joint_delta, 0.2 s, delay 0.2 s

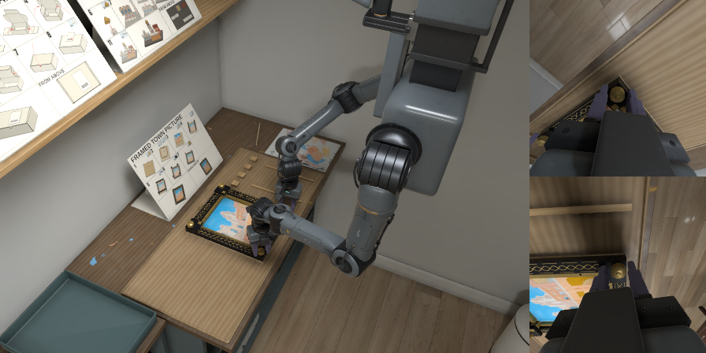R joints 46 23 -89 75 -61 -33 -145, 395 -112 59, 0 0 -100, -99 -14 0, 36. L joints -1 0 -19 83 5 -82 147, 396 126 59, 0 0 -100, 74 67 0, 36. Torso joints 645. Base. Camera -35 1069 1370, 30 -67 -68, -90 -43 2

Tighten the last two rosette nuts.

R500500500500500500499464 L501499501499498500498464 B500500500
